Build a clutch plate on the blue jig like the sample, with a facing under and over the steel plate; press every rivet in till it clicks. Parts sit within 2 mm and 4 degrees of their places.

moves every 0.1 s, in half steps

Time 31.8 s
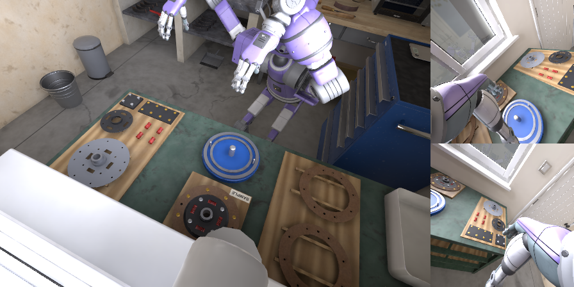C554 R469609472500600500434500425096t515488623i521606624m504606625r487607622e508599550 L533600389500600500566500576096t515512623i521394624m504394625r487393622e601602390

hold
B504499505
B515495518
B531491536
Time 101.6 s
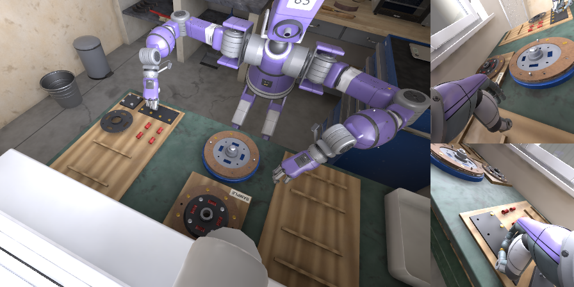C554 R445678431500600500501500400000t518534606i519556607m506544569r490540561e469624524 L575664337500600500593500536043t514482624i523425626m506424626r490460566e665609375

R501472498m500500497r500501498
R503462500
R514448493
R530440484e497502497
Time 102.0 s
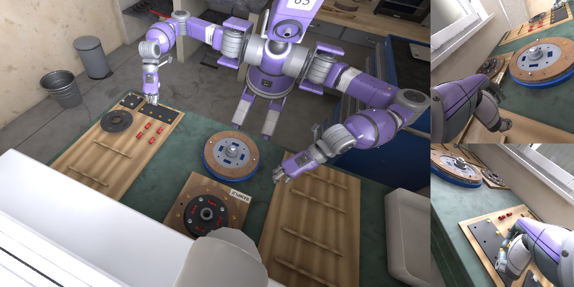C554 R447669430500600500501500400000t518534606i519556608m507544567r490541560e469623524 L575663337500600500593500536043t514482624i523425626m506424626r490460566e665609375

R558452471500504500500e492500491
R582472461500508500500e489496488
R596488451500510500500e480490474
R596496448500510500500e472490459
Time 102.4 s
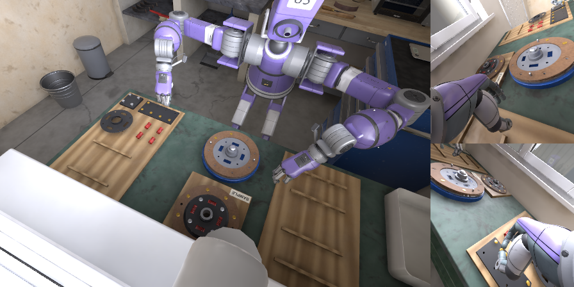C554 R464663422499600500495500400000t518534606i519556608m507544567r490541560e466623521 L575664337500600500593500536043t514482624i523425626m506424626r490460566e665609375

R591500442501510498500
R585500434500512497500
R576500423500512497500
R570500418500510500500
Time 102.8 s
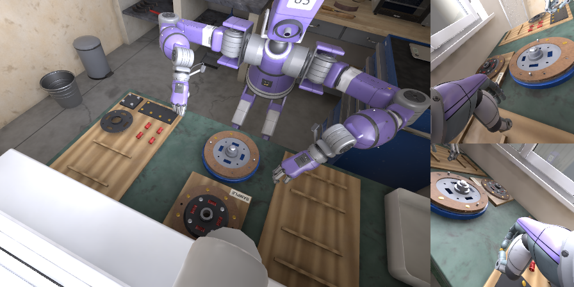C554 R481664407500600501487501401000t518534606i519556608m507544567r490541560e457619504 L575663337500600500593500536043t514482624i523425626m506424626r490460566e665609375

R574500419500510500500
R579500425498512499500
R586500435498512499500e488474359
R591500444500510500500
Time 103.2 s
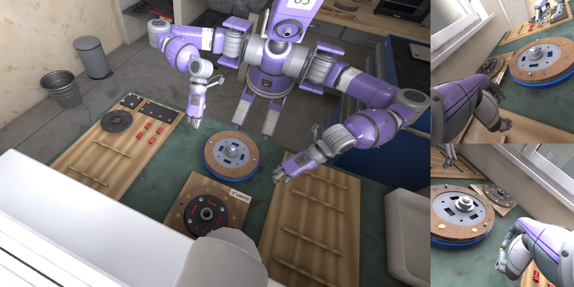C554 R498664393500600501480501402000t518534606i519556608m507544567r490541560e451615476 L575663337500600500593500536043t514482624i523425626m506424626r490460566e665609375

R599500454500510500500
R604500463501512498500
R609500476501512498500e541480360
R607500487500510500500e558478367
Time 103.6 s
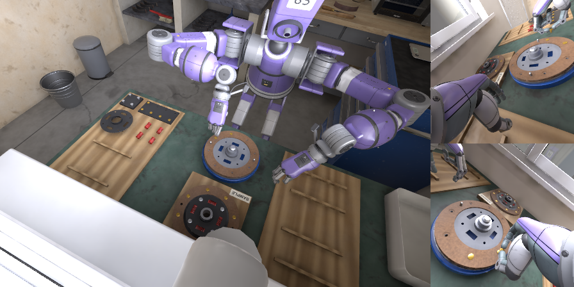C554 R519664386500600502472502404000t518534606i519556608m507544567r490541560e456611446 L575664337500600500593500536043t514482624i523425626m506424626r490460566e665609375

R610500498500510500500e571484371
R606500503500510500500e577490382
R593508497501510498500e581496398
R575508484501510498500
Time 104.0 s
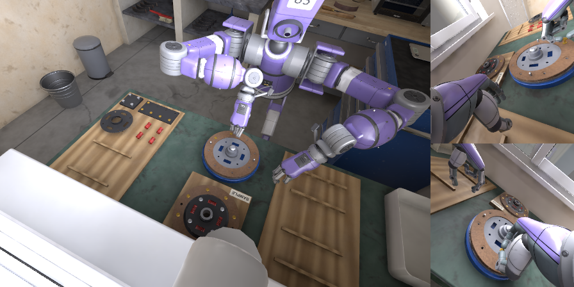C554 R540664385501600502465502406000t518534606i519556608m507544567r490541560e472608422 L575664337500600500593500536043t514482624i523425626m506424626r490460566e665609375

R551514481
R533518487
R517520493
R508518497
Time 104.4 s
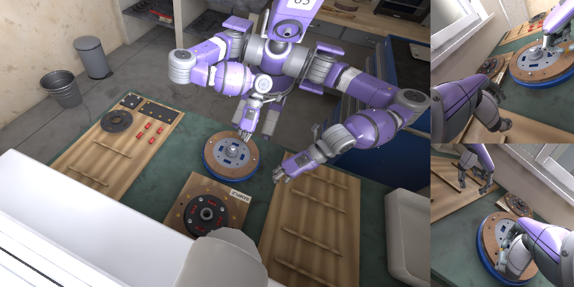C554 R546668383501600503463503407000t518534606i519556608m507544567r490541560e480610414 L575663337500600500593500536043t514482624i523425626m506424626r490460566e665609375

R501516498
R500512500
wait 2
R500500500
hold
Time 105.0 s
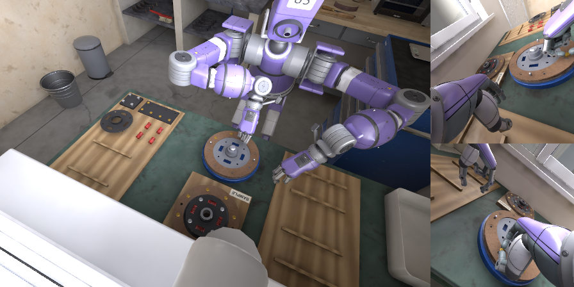C554 R546670383501600502464503407000t518534606i519556608m507544567r490541560e480612413 L575664337500600500593500536043t514482624i523425626m506424626r490460566e665609375

hold
R501502498
R501504498
R501508498
R498508499
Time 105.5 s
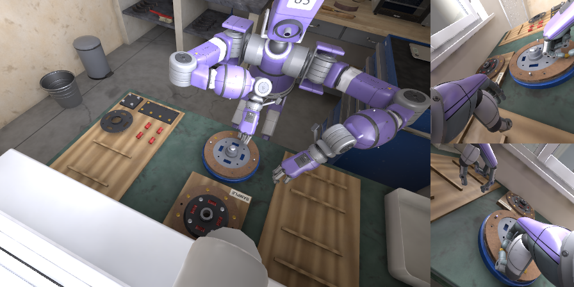C554 R546671383501600503464503407000t518534606i519556608m507544567r490541560e480612413 L575664337500600500593500536043t514482624i523425626m506424626r490460566e665609375

R498508499i501497498r500501499
R500506500
R500504500
R500502500
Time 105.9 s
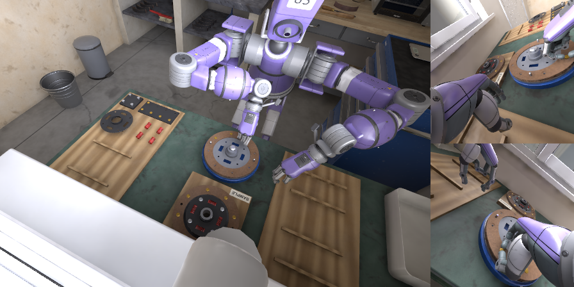C554 R546672382501600502464503407000t518534606i519556607m507544567r490542559e480613413 L575663337500600500593500536043t514482624i523425626m506424626r490460566e665609375

hold
hold
Rt500501499i500499499
Rt501500500i500499500
Rt500499500i500501500
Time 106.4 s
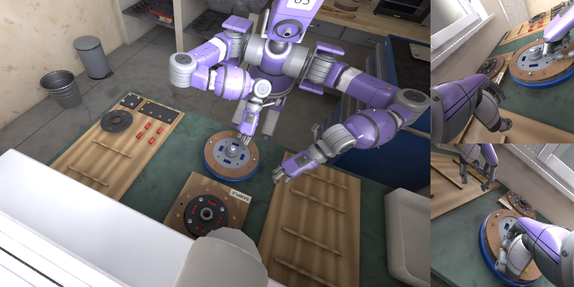C554 R546672382501600503464503407000t518534606i519556607m507544567r490542559e480613413 L575663337500600500593500536043t514482624i523425626m506424626r490460566e665609375

Rt500498500i500502500
Rt500497500i500503500
Rt500494500i499507500m500500503r500499502
Rt500497500i499507500m500500505r500499504
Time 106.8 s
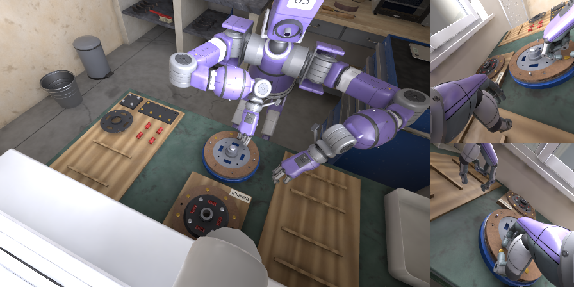C554 R546672382501600503464503407008t518529606i519561607m506544569r490542560e480613413 L575663337500600500593500536043t514482624i523425626m506424626r490460566e665609375

Rm500500505r500499505
Rm500500504r500499504
Rr500499503
R499496502
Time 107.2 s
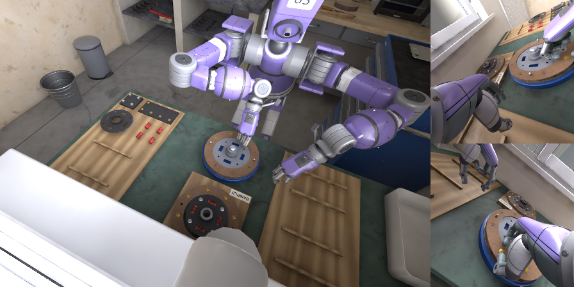C554 R546672382501600503464503407010t518529606i518565607m506544573r490540565e480613413 L575663337500600500593500536043t514482624i523425626m506424626r490460566e665609375

R495488503t499500500m500500501
R486480507
R476476509e479478521
R458478514e461478538
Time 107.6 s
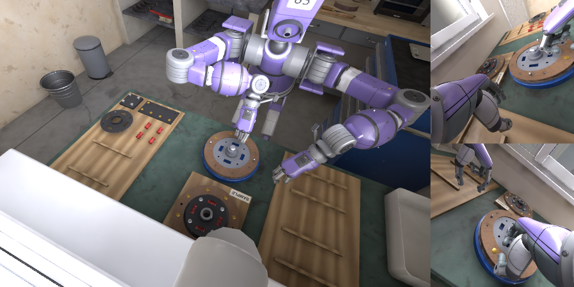C554 R543668384501600502464503407010t517529606i518565607m506543574r490540566e478611415 L575664337500600500593500536043t514482624i523425626m506424626r490460566e665609375

R434482517e440486562
R415488515e426498584
R401494506e427504598
R394500503500498500500e431506612
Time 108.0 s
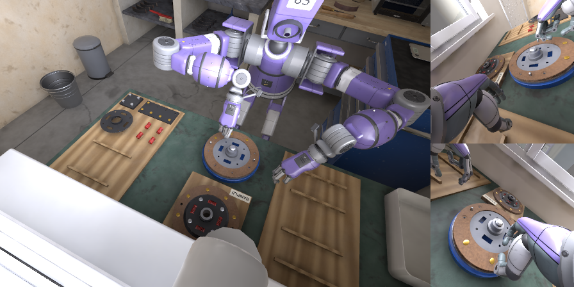C554 R525666386501600503464503407010t517529606i518565607m506543574r490540566e464610431 L575664337500600500593500536043t514482624i523425626m506424626r490460566e665609375

R391500506500492500500
R395500517499488502500
R395500525499486502500
R400500538499486502500
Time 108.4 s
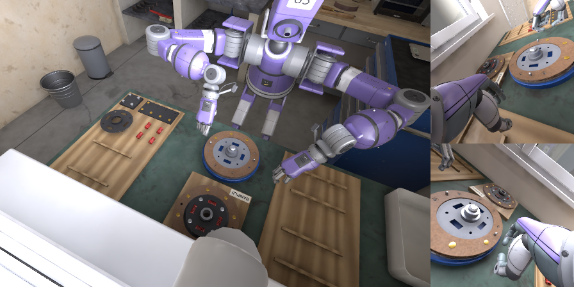C554 R503666390501600502472502404010t517529606i518565607m506543574r490540566e452612458 L575664337500600500593500536043t514482624i523425626m506424626r490460566e665609375

R402500547500486500500
R412500558500486500500
R417500568500486500500
R423500576500486500500
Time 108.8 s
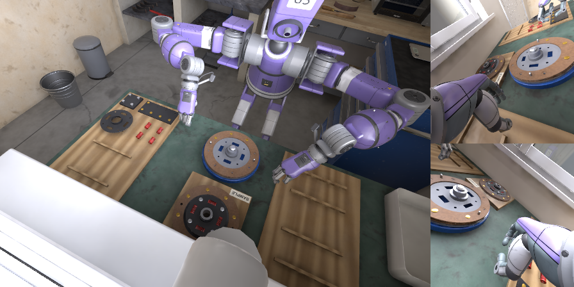C554 R485666402501600502482502402010t517529606i518565607m506543574r490540566e452617489 L575664337500600500593500536043t514482624i523425626m506424626r490460566e665609375

R427500580499486502500
R427500580499486502500e550524621
R421500575500484500500e552526601 Le501506498
R414500565500484500500e548522579
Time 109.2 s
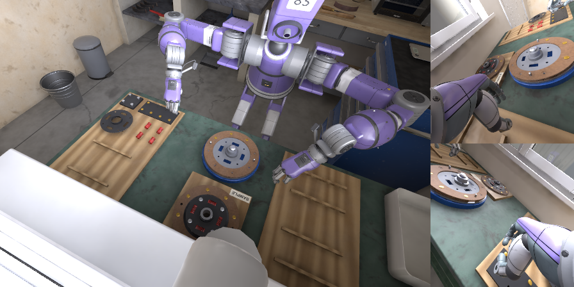C554 R469666418501600501492501400010t517529606i518565607m506543574r490540566e462622514 L575663337500600500593500536043t514482624i523425626m506424626r490460566e665610375

R408500553500486500500e535512552
R405502547502486501500e522510530
R402502547502484501500e514508518
R402508547499484502500e509506511
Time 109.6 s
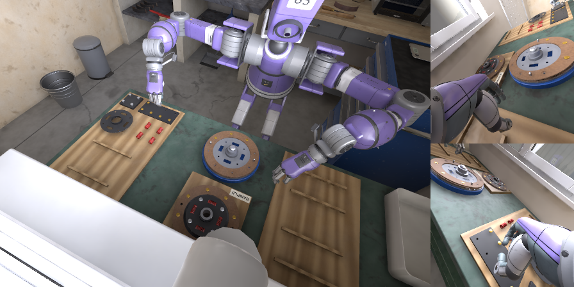C554 R450666428501600500502500400010t517529606i518565607m506543574r490540566e467624522 L575664337500600500593500536043t514482624i523425626m506424626r490460566e665609375

R405518544499486502500e502502501
R422528538500486503500e497504495
R446538525502484501500
R470538513500488503500
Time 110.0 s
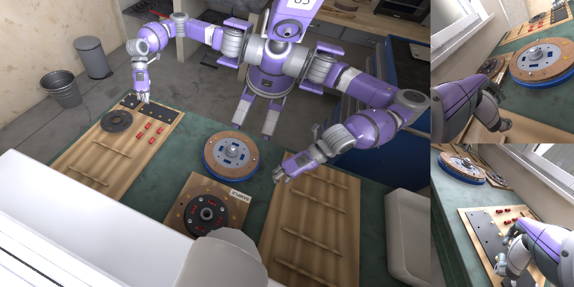C554 R435672435500600500513500401010t517529606i518565607m506543574r490540566e467625522 L575663337500600500593500536043t514482624i523425626m506424626r490460566e665609375

R486532507
R495522503500498500500
R499510502
hold
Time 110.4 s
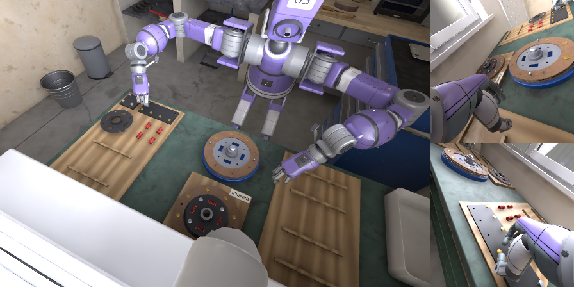C554 R434676436500600500514500401010t517529606i518565607m506543574r490540566e467625521 L575664337500600500593500536043t514482624i523425626m506424626r490460566e665609375

hold
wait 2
R500508500
R502516501
R502516501502502501500
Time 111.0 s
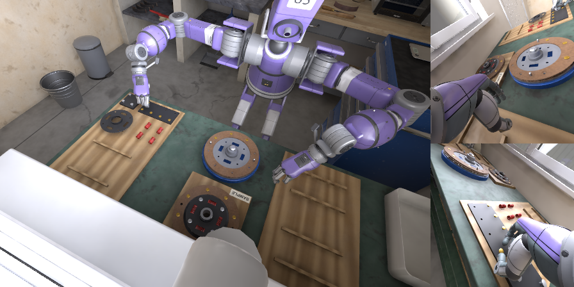C554 R434678436500600500514500401010t517529606i518565607m506543574r490540566e467625521 L575664337500600500593500536043t514482624i523425626m506424626r490460566e665609375

R503510500
R501506498
hold
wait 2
R500498503500498500500
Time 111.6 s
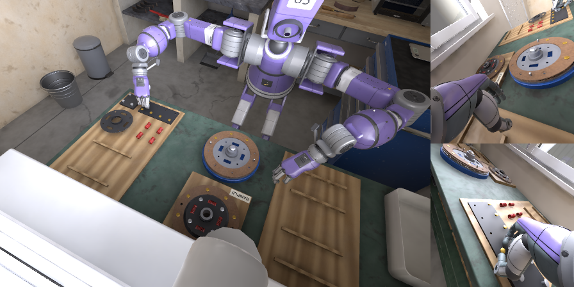C554 R434679436500600500513500401010t517529606i518565607m506543574r490540566e467625521 L575664337500600500593500536043t514482624i523425626m506424626r490460566e665609375

hold
hold
R500500500498500499500
hold
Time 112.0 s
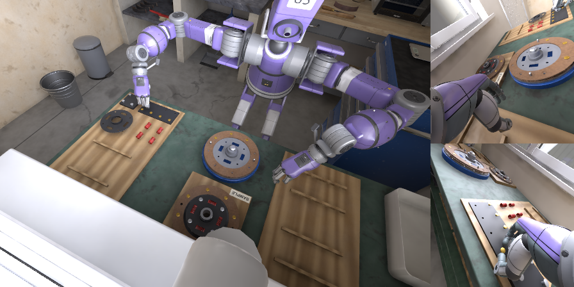C554 R434679436500600500514500401010t517529606i518565607m506543574r490540566e467625521 L575664337500600500593500536043t514482624i523425626m506424626r490460566e665609375

hold
Rt501502500i500498500
Rt500505500i500496500
Ri500496500
Ri500496500
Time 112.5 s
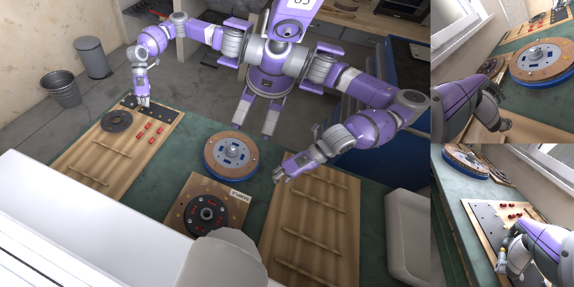C554 R434679436500600500514500401005t517533606i518561607m507543574r490540566e467625522 L575664337500600500593500536043t514482624i523425626m506424626r490460566e665609375

Ri500496500
Rt500501500i500496500
Rt500502500i500495500
Rt500499499i500499499
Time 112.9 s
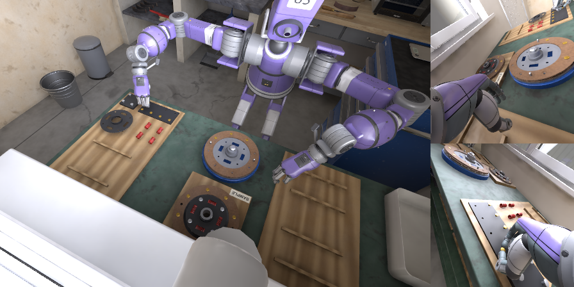C554 R434679436500600500514500401001t517534606i518558608m507543574r490540566e467625522 L575664337500600500593500536043t514482624i523425626m506424626r490460566e665609375

Rt501502498i501498498m500500498r500500498
Rt501504497i501497497m500500497r500500497
Rm500500497r500500497
R500492500t500503500i500497500m500500497r500500497
